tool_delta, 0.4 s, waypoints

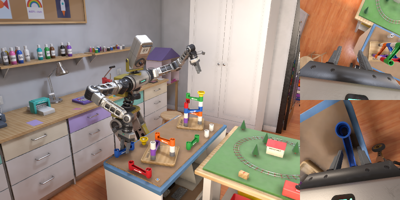R -172 748 1292, -15 98 -15, -70 0 72, 44. L 416 398 1989, 37 93 -7, -40 9 -91, 50. Base. Camera 780, -1 31 95, 100 2 0

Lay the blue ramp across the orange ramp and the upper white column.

R500500500500500499468 L500500500500500501500 B500500500
